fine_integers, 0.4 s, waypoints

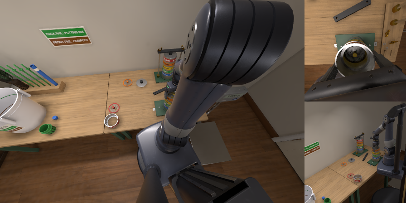R 287 -142 997, 0 0 -100, -1 -100 0, 100. Base. Head -23 61. Camera 1 128 1555, 45 -19 -87, -38 -92 0
28698,-14159,99709,-31374,186,-72,10048,0,0,0,-3940,10591

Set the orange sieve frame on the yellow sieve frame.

28543,-14133,101058,-31458,256,-41,9088,-2,-5,0,-3942,10588
